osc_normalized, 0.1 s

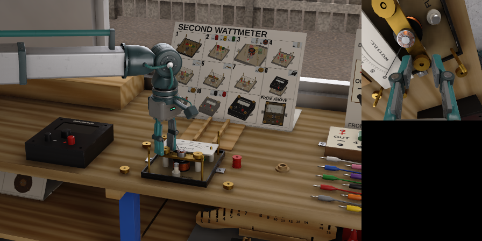R 804 430 63, 0 0 -100, -50 -87 0, 30. Base. Camera 1167 -916 702, -22 90 -38, 97 24 1

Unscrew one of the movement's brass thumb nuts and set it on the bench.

[0.000, 0.000, 0.000, 0.000, 0.000, -0.091, 0.72, 0.000, 0.000, 0.000]
